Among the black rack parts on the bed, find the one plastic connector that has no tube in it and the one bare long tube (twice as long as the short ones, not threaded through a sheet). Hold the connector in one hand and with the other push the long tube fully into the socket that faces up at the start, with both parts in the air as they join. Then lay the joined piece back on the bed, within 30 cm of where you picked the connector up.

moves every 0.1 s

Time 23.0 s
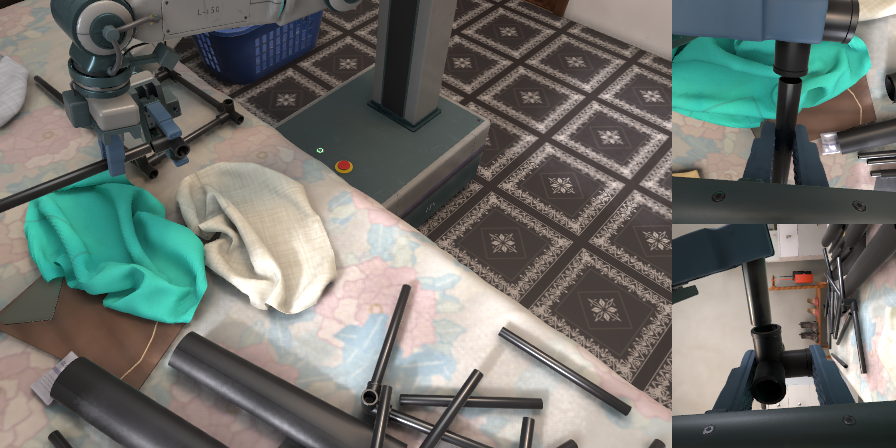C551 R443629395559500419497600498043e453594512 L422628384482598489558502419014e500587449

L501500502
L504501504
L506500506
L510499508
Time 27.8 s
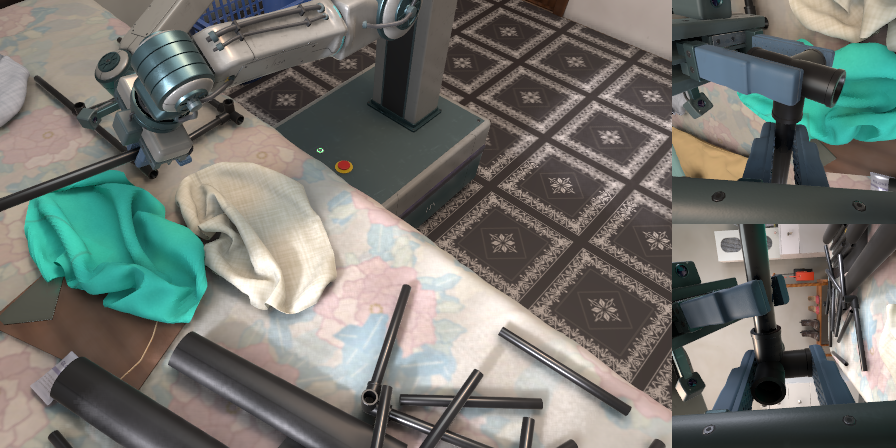C551 R444630396560500420497600498043e454594512 L429629391452583527548551429014e517595441

L504500502490499491500
L504500502490499491500
L504499502490499491500
L504499502489499490500
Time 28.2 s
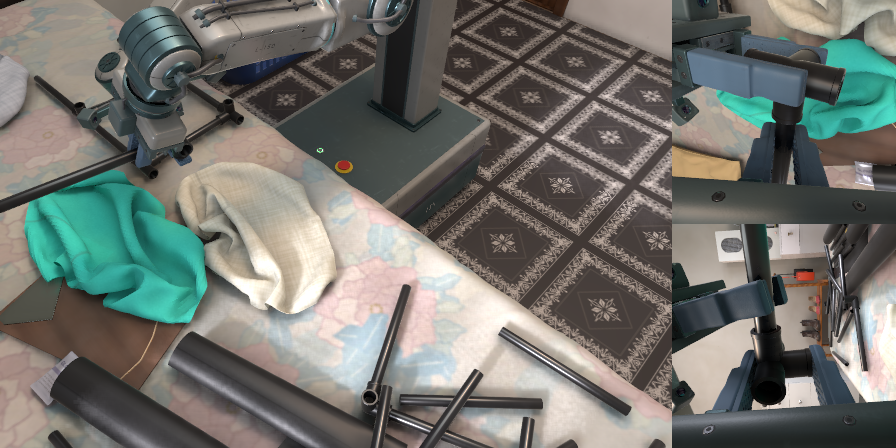C551 R444630396560499420498600497043e454594512 L429629391460590515553536423014e514595445

L504499502489499490500
L504499502489499490500
L504500502489500491500
L504500502489500491500
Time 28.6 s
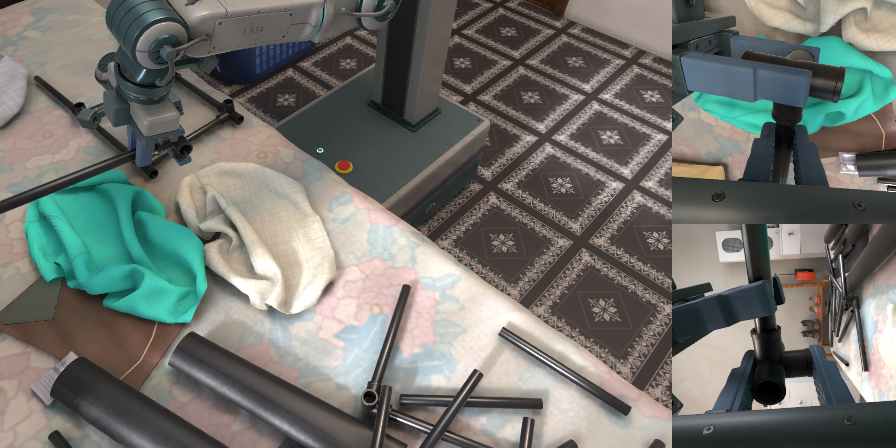C551 R443629396560499420498600497043e454594512 L429629391468594505556523420014e511596450

L505500502489499491500
L504499502489499491500
L505499502490499491500
L504499502493499493500
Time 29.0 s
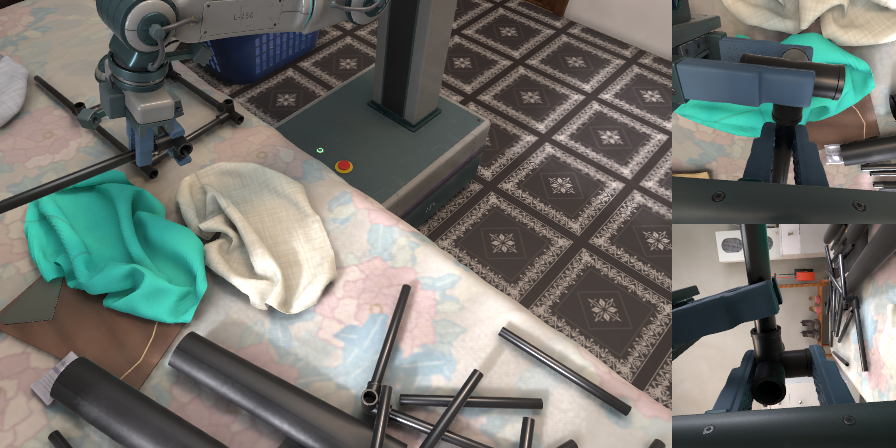C551 R443629396560499420498600497043e454594512 L429629390477597491558506419014e508596455

hold
hold
hold
L503499503500500498500
hold
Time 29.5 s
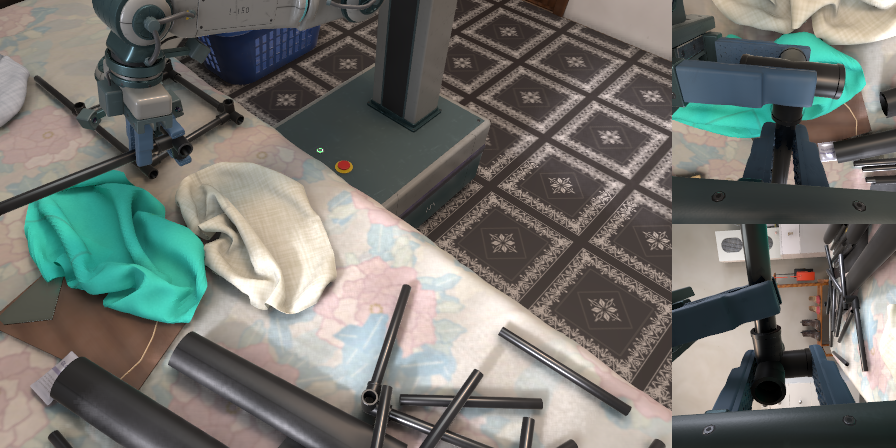C551 R443629396560499420498600497043e454594512 L430629390479597488558502419014e507596456

R497498499
L503499504502500500500
L504500504505500502500
L504500505508500504500
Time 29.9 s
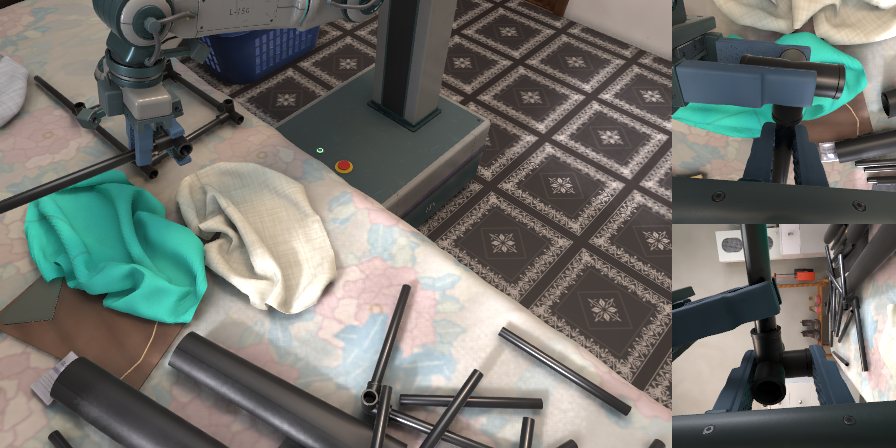C551 R443629396560499420498600497043e454594512 L429629390479597488558503419014e507596456

L504499505510500505500
L503499505511500505500
L503499505511501506500
L503499505511501506500
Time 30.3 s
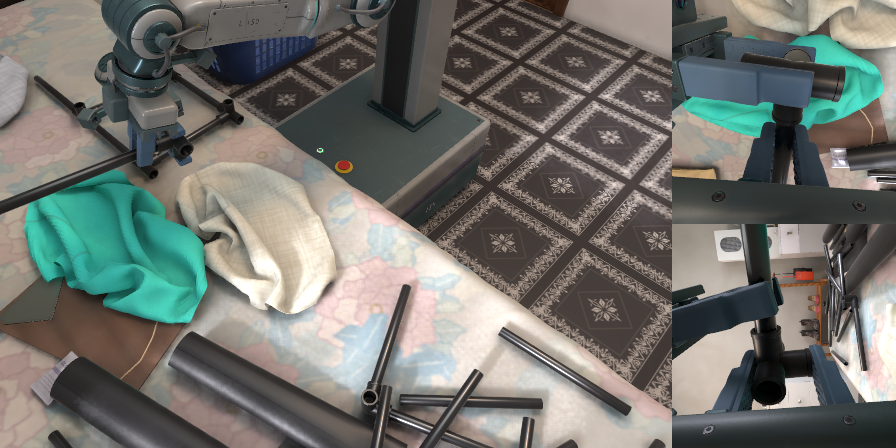C551 R444630396560500420497600498043e454594512 L429629391471596499557517419014e510596452

L503499505511501506500
L503498505512501506500
L503498505512501506500
L503498505512500506500
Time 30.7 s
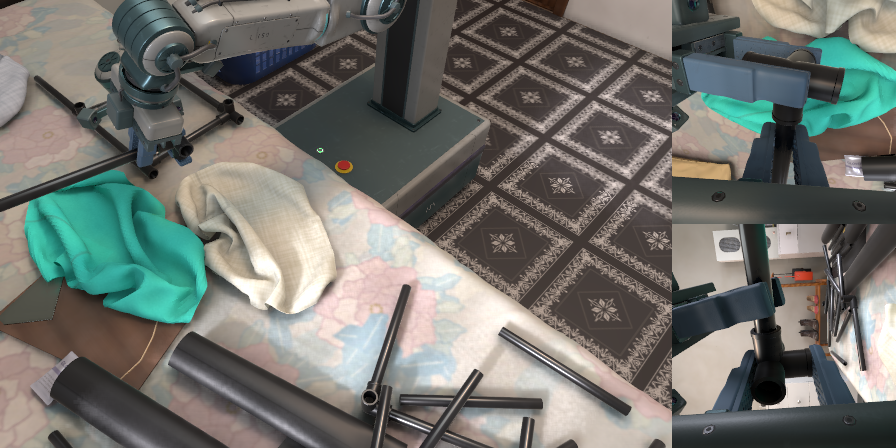C551 R444630396560500420497600498043e454594512 L429629391463593510554530421014e513596447

L503498505512500506500
L503499505512501506500
L503498506512501507500
L503498506512501507500
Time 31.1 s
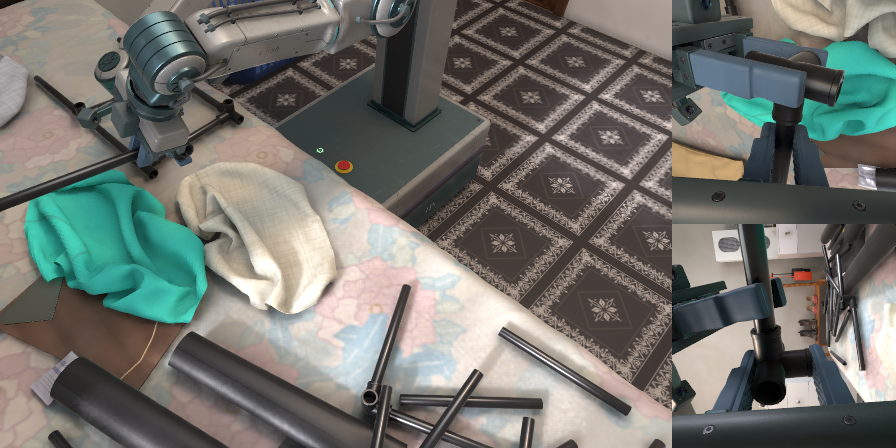C551 R444630396560501420497600498043e454595512 L429629391457588520551543425014e516595444

L503498505512501507500
L503498505512501507500
L502498505512501507500
L502498505512501507500
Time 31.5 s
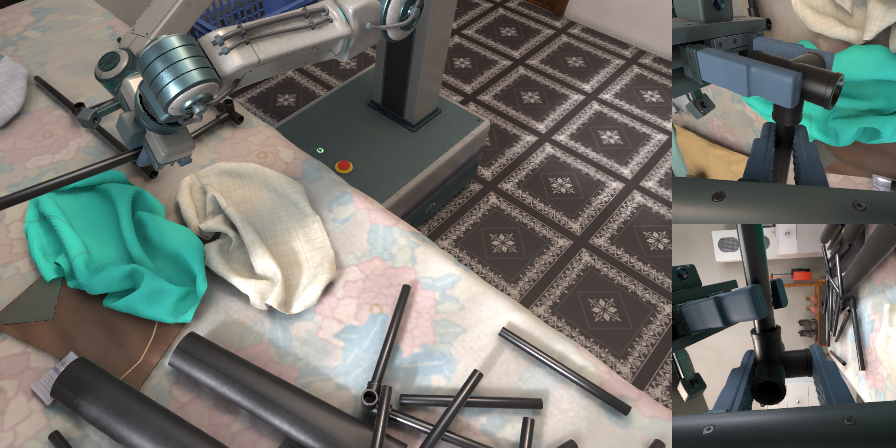C551 R444630396560501420497600499043e454595512 L429629392449581530546555430014e519595440

L502498506513501507500
L503498506513501507500
L503498505512501507500
L503498505512501507500
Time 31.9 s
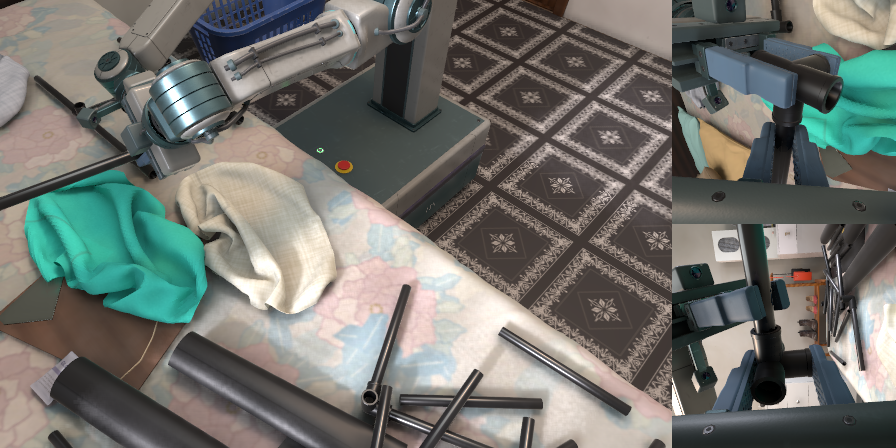C551 R444630396560501420497600498043e454595512 L429628392443572540541566437014e521594437

L502497505512501507500
L502497505512501507500
L502497505512501507500
L503497505512501507500
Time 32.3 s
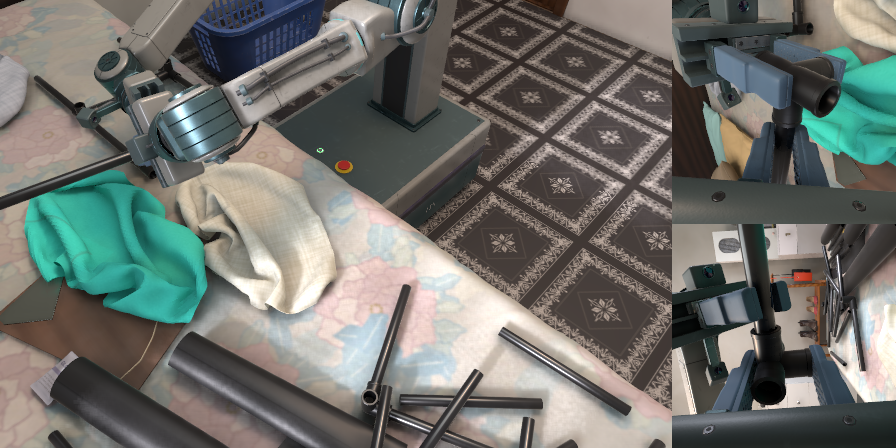C551 R443630396560501420497600498043e454595512 L429628392438562548534576445015e523593434

L502497505512501507500
hold
L503498504502501500500
L503499504496500496500
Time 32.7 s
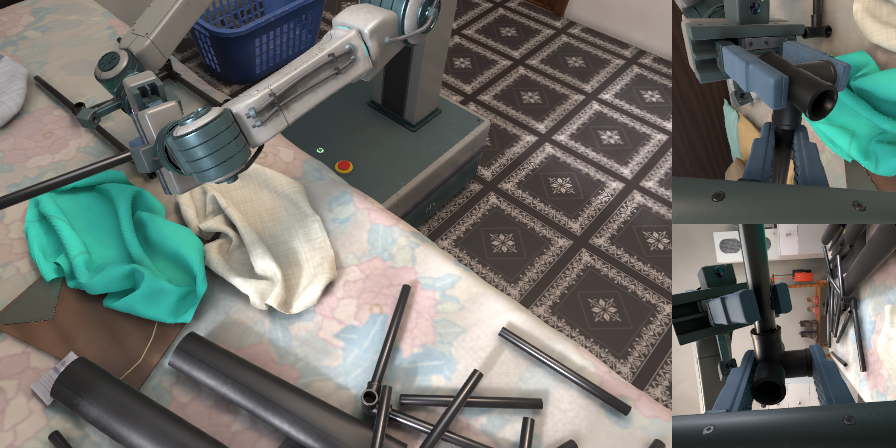C551 R443630396560500420497600498043e454595512 L429628393435554553529583452014e524592433

L503499504493500493500
L503500504492500492500
L503500503491500492500
L503500503491500492500
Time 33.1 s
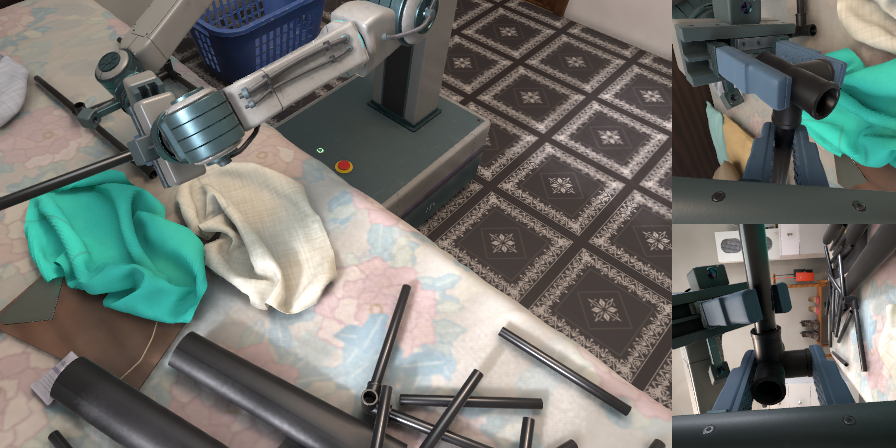C551 R443630396560499420498600498043e454595512 L429628392439563547535575444014e523594435

L503500503490500492500
L503500503490500491500
L503500503490500491500
L503500503491500491500
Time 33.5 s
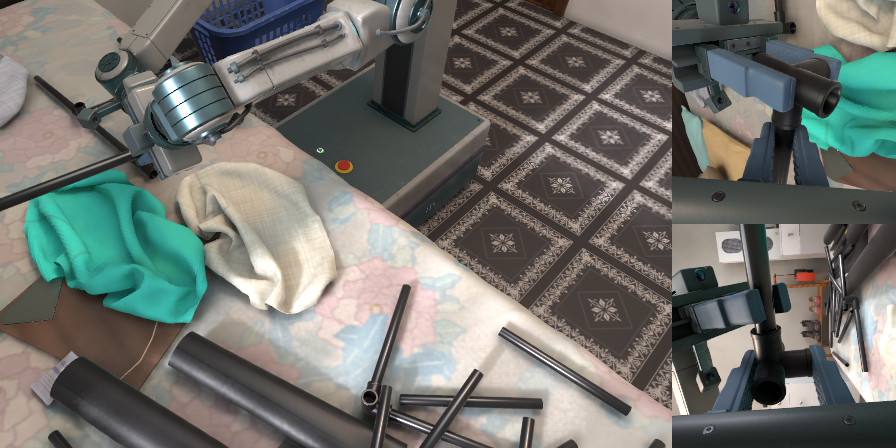C551 R443630396560499420498600497043e454594512 L429628392444573539542565437014e521595438

L503500502491500492500
L503500502490500492500
L503500502490500492500
L503500502490500491500
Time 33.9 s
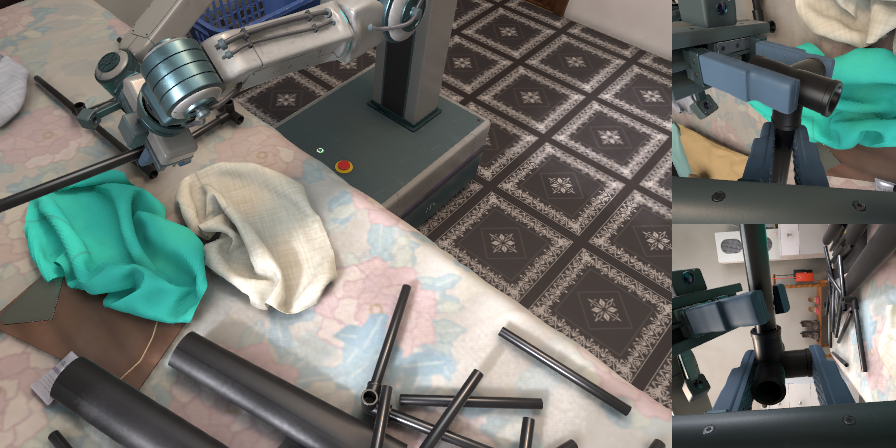C551 R443630396560500420498600498043e454594512 L430629392450582530547554430014e519595441

L503499502490499491500
L503500502490499492500
L503500502490499492500
L503500502491500492500
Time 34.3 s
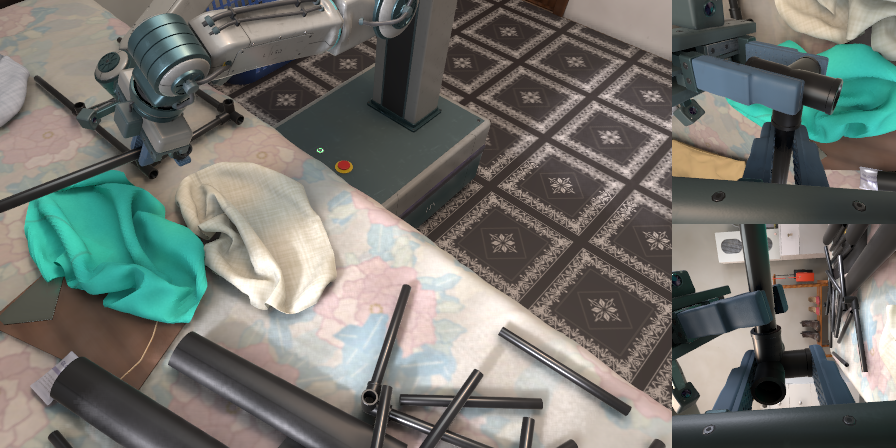C551 R443630396560499420498600498043e454594512 L430629392457588519551542425014e517596444

L504500502491500491500
L504500502490499491500
L504500502490499491500
L504500502490499491500
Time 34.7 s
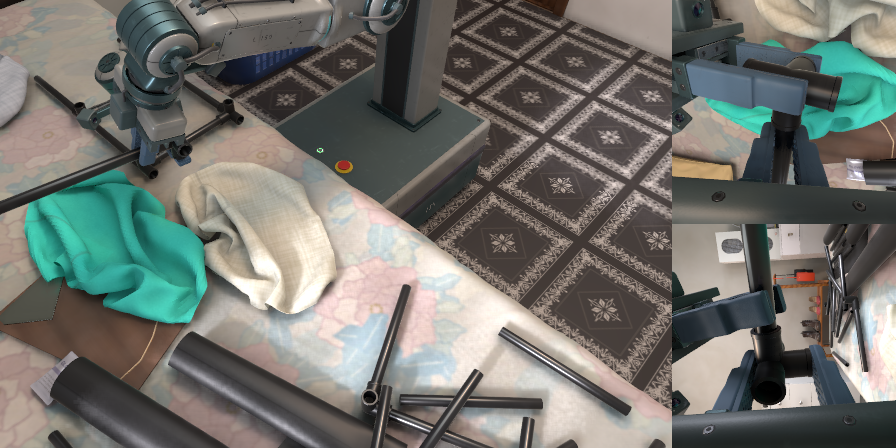C551 R443630396560499420498600497043e454594512 L430629392465593509555529421014e514596448

L503499502490499491500
L503500501490499491500
L503500501490499491500
L503499501490500492500
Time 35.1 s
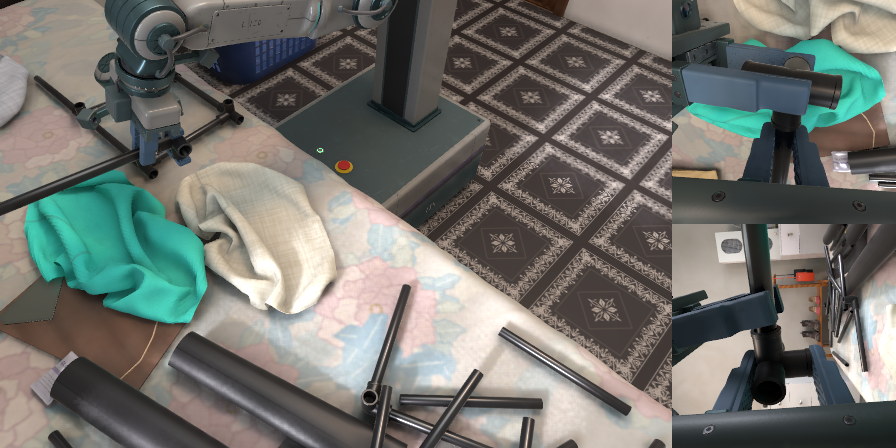C551 R443630396560499420498600498043e454594512 L430629391473596498557515419015e510596453

L504499501490500492500
L503499502491500493500
L503499502
hold
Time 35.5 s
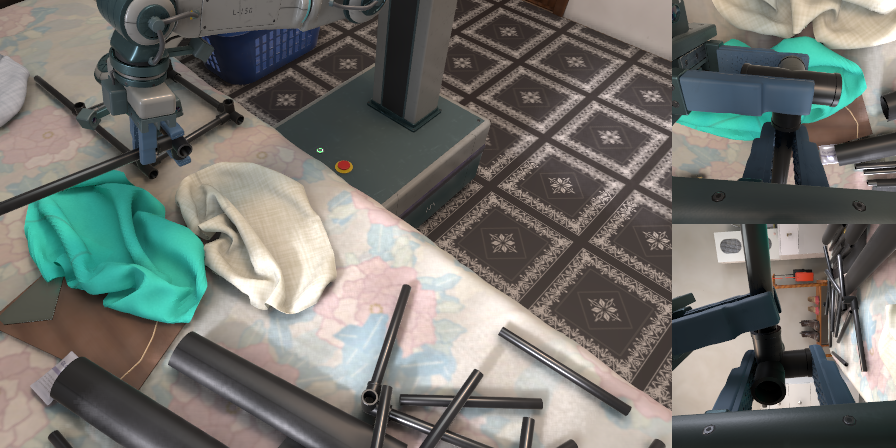C551 R443630396560500420498600498043e454594512 L431629391479597489558503419014e508596457

hold
hold
L500500501506500503500
L497499501511500506510
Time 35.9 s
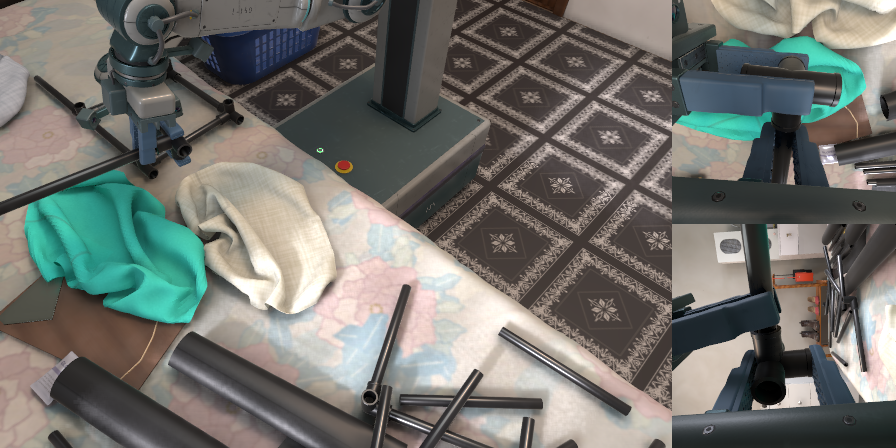C551 R443630396560500420498600498043e454594512 L430629391478597490558505419014e508596457

L497499500511500506500
hold
hold
hold
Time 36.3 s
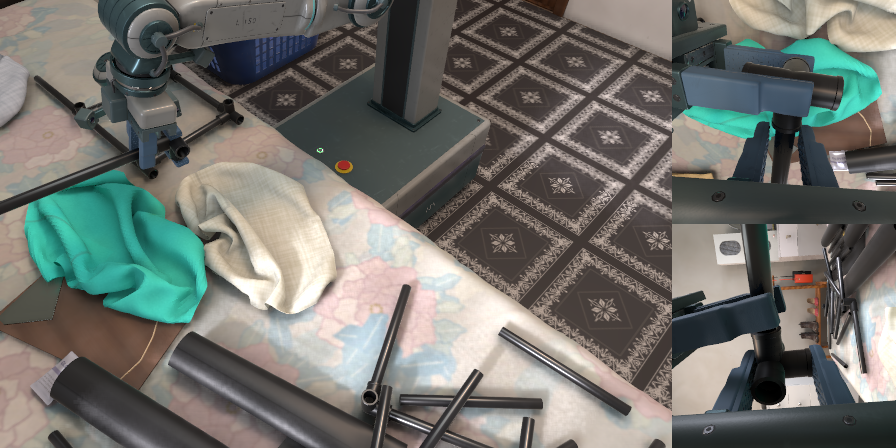C551 R443629395559500419497600498043e453594511 L430629391474597498557514419024e509595452

L500499500
L499500500
L498500499
L498500500
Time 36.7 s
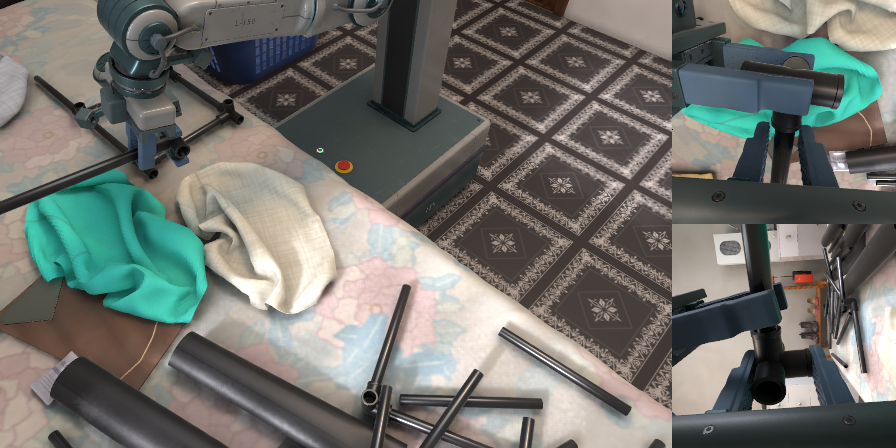C551 R443630395559500419497600498043e453594511 L429630391474597498557514419024e509595452

hold
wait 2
L501498501500500500475
hold
hold
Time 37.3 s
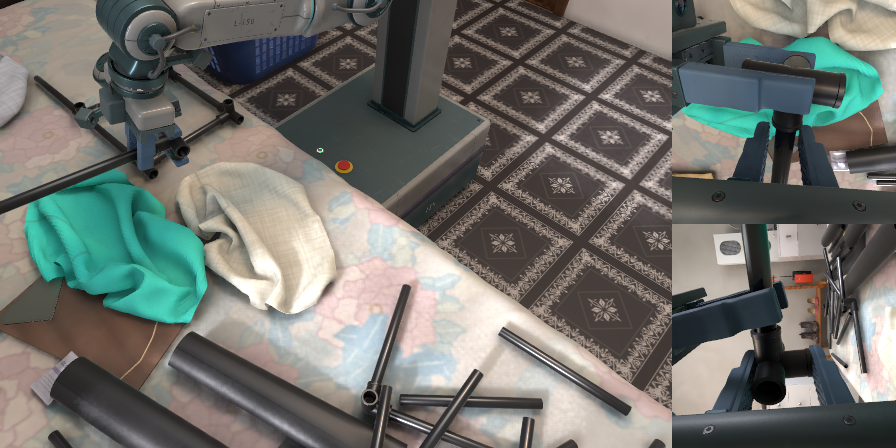C551 R443629395559500419497600498043e453594511 L429630391474597498557514419024e509595452

hold
hold
L500499501
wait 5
L501499501
hold
hold
L503499502
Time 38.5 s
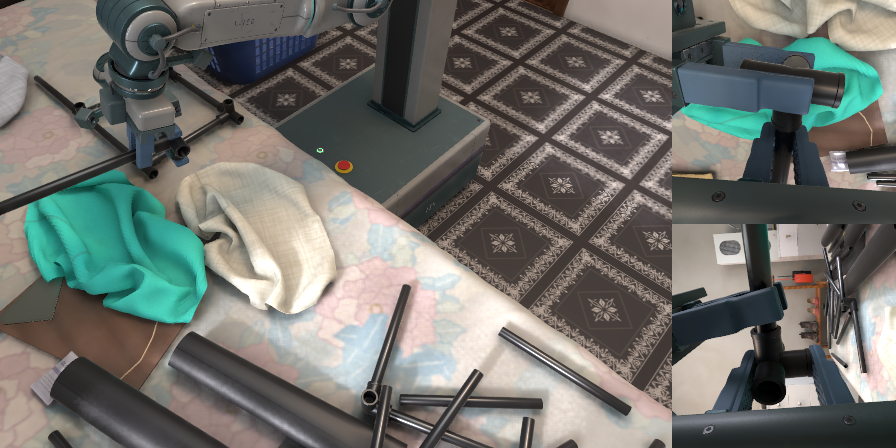C551 R443630395559500419497600499043e453594511 L429630391474597498557514419014e509595452

L505499504500500501500
L505499504503500503500
L504499505506500504500
L503499504509500506500
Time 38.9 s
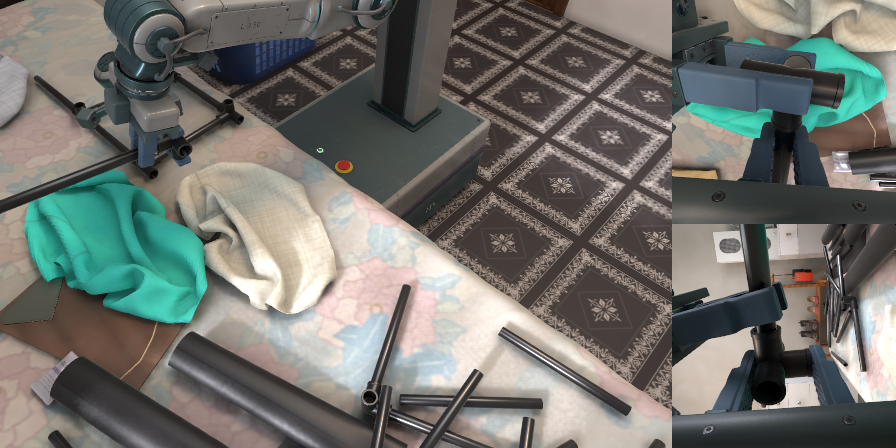C551 R443630396560500420497600498043e454594512 L430630391471596501557518420014e510596452

L502499504510501506500
L502499505511501507500
L502498505511501507500
L502499505512501507500
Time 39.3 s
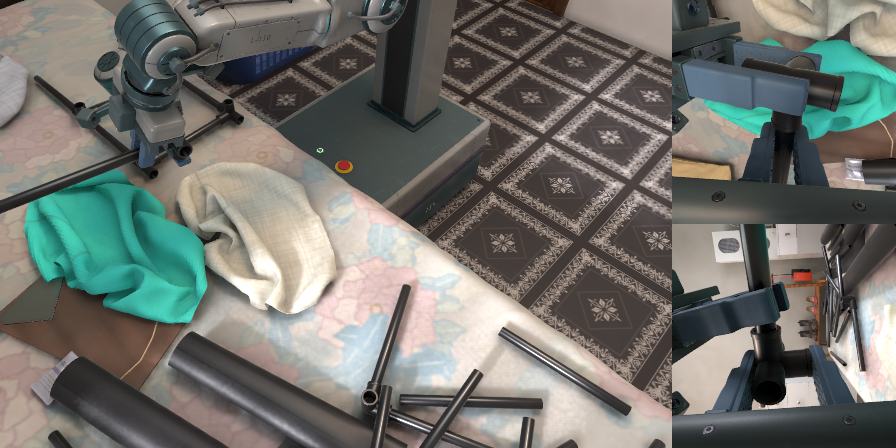C551 R443630396560501420497600499043e454594512 L430630391463592511554531422014e513596448

L502498505512501507500
L502499505512501507500
L502498504511500507500
L501498505511500507500
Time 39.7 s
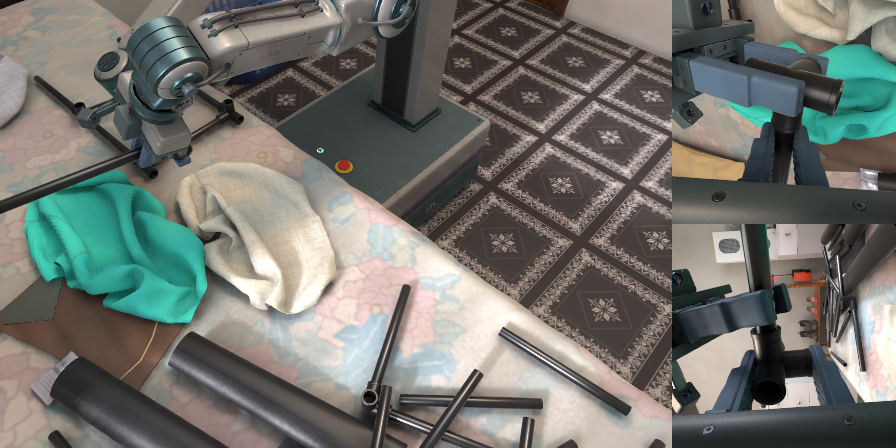C551 R443630396560501420497600499043e454594512 L429630392456587522551545426014e517596444

L502498504511501507500
L501498505511501507500
L501498504511501507500
L502498504512501507500
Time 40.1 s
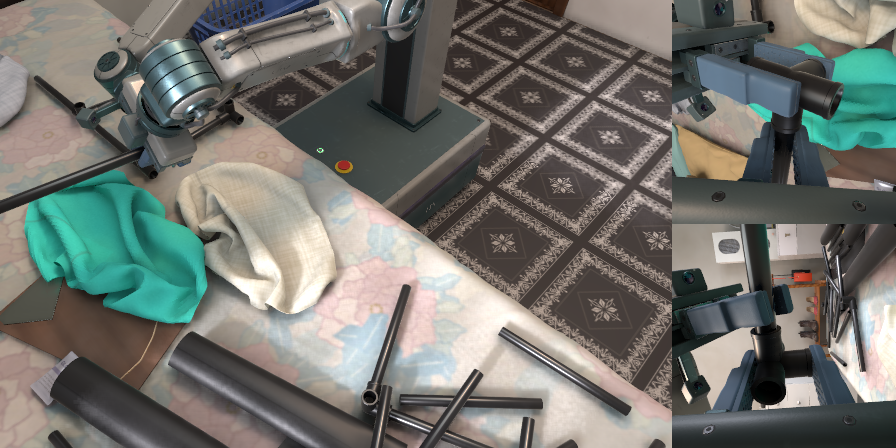C551 R443630396560501420497600499043e454594512 L429629392449580532546556431014e519595441

L502497504512501507500
L502497505512501507500
L502497505511501507500
L501497505511501507500
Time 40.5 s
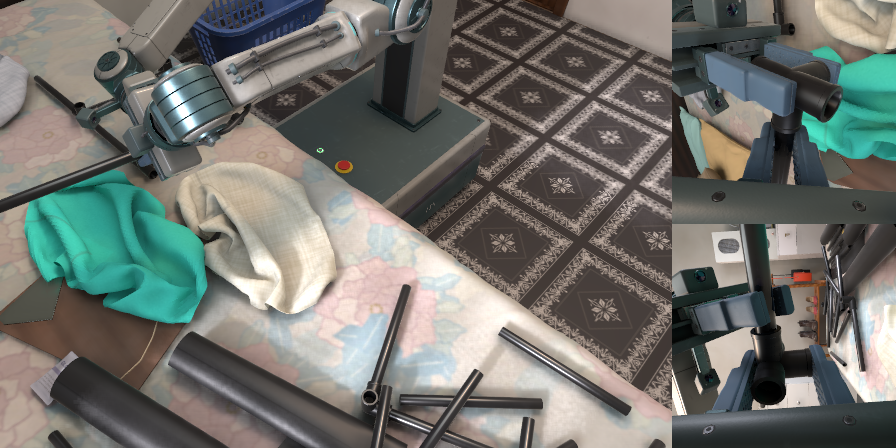C551 R443630396560501420497600499043e454594512 L429629393443571541540568438014e521594437

L501497505511501507500
L501497505512501507500
L502497504512501508500
L502497504512501508500
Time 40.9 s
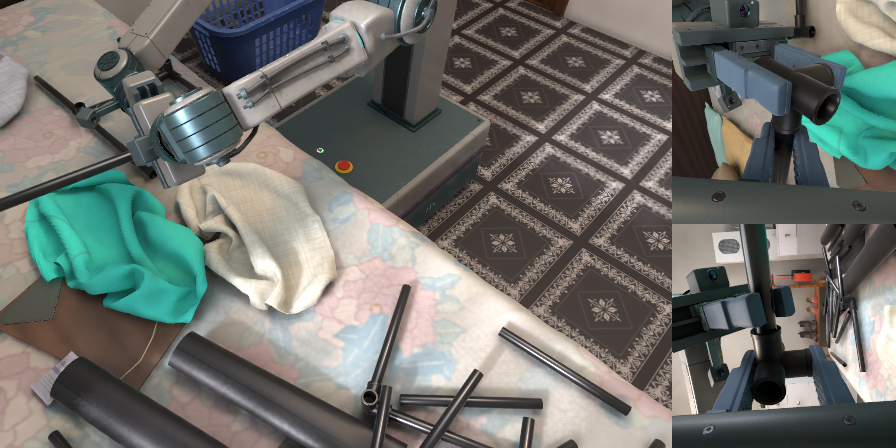C551 R443630396560501420497600499043e454594512 L429629393438561549534577447015e523593435

L502497504511501507500
L501497504511501507500
L501497504511501507500
L501497504511501507500
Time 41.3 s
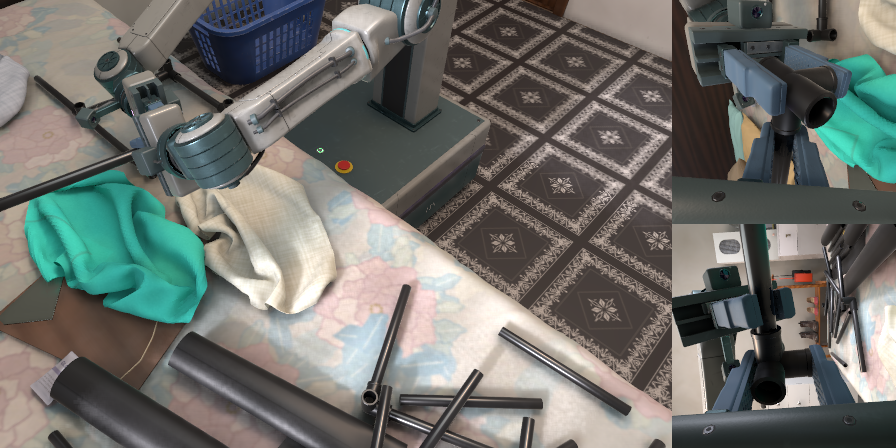C551 R443630395559500420497600498043e454594512 L429628393434550556527586456014e523592432

L502497504510501507500
L502498504505501503500
L502499504498501498500
L502499503493500495500
